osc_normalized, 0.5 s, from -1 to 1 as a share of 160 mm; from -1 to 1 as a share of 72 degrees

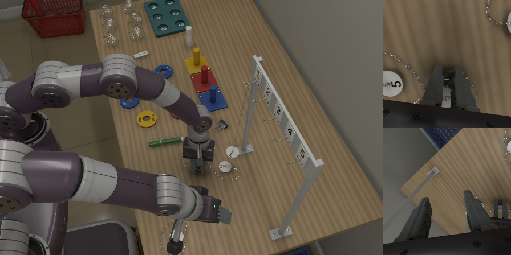R 516 -194 1058, 46 4 -89, -81 43 -41, 52. L 533 58 818, -8 -21 -97, -93 38 -1, 17. Camera 421 -480 1875, 10 55 -83, 98 -22 -3

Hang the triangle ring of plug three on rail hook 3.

[-0.003, 0.000, 0.001, 0.000, 0.000, 0.000, -0.11, -0.101, 0.369, 0.689, 0.036, -0.108, -0.125, 0.67]
